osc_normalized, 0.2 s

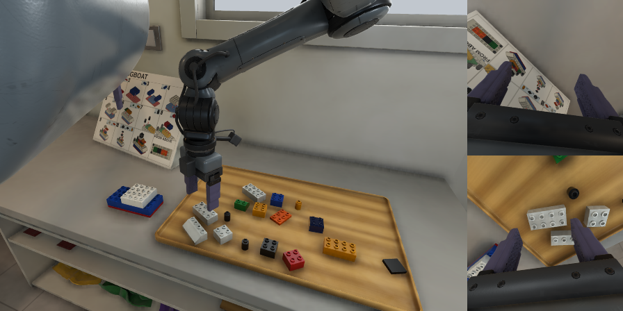R 343 -183 72, 0 1 -100, -80 -60 -1, 72. L 631 113 209, 0 0 -100, 0 100 0, 94. Base. Camera -158 -197 451, 87 -10 -47, -11 -99 2

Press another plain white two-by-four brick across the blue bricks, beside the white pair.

[-0.004, -0.032, -0.054, -0.001, -0.002, -0.024, -0.54, 0.000, 0.000, 0.000, 0.000, 0.000, 0.000, -1.00, 0.000, 0.000, 0.000]
